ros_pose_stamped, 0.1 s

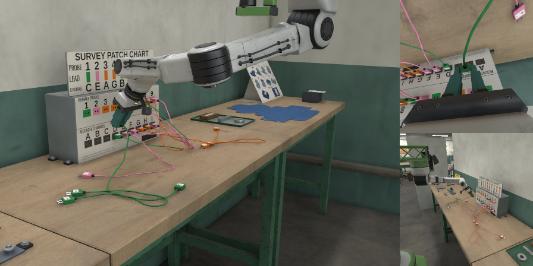R 907 192 151, 58 -5 -82, 7 100 0, 24. Base. Camera -16 1195 449, 50 -83 -24, -86 -52 2
pose: {position: {x: 0.9066, y: 0.1924, z: 0.1513}, orientation: {x: 0.033, y: 0.952, z: -0.013, w: 0.304}}
gripper: {position: 0.0237}
base: {forward: 0.0000, left: 0.0000, turn_left: 0.000}

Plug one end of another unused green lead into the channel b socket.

pose: {position: {x: 0.9314, y: 0.1876, z: 0.1018}, orientation: {x: -0.003, y: 0.953, z: 0.003, w: 0.304}}
gripper: {position: 0.0000}
base: {forward: 0.0001, left: 0.0000, turn_left: 0.000}
